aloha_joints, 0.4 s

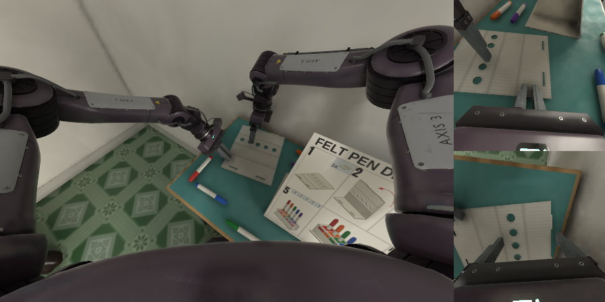R joints 108 17 -128 70 -65 30 79, 585 -155 35, -5 2 -100, 89 -45 -5, 110. L joints 101 22 -129 86 -20 45 55, 474 -28 18, -31 -63 -71, -89 45 -1, 10. Torso joints 582. Base. Camera 126 -3 534, 59 -3 -81, -6 -100 0
[1.767, 0.392, -2.247, 1.496, -0.342, 0.778, 0.969, 0.09, 1.886, 0.300, -2.241, 1.214, -1.135, 0.526, 1.385, 1.00, 0.582, 0.000, 0.000, 0.000]

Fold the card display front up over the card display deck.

[1.750, 0.377, -2.256, 1.483, -0.343, 0.760, 0.965, 0.09, 1.822, 0.309, -2.200, 1.190, -1.147, 0.473, 1.364, 1.00, 0.582, 0.000, 0.000, 0.000]
